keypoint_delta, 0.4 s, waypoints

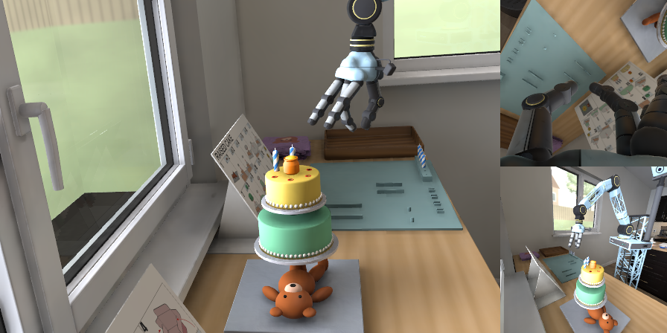R 248 332 1308, -7 100 -5, -84 -9 -53, 20, tips 0 -23 176, 30 124 157, 0 21 178, -30 125 157. Camera 1398, -3 31 95, 100 9 0

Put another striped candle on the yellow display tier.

R589550608498499494498500514t500500500i500500500m500499500r500500500
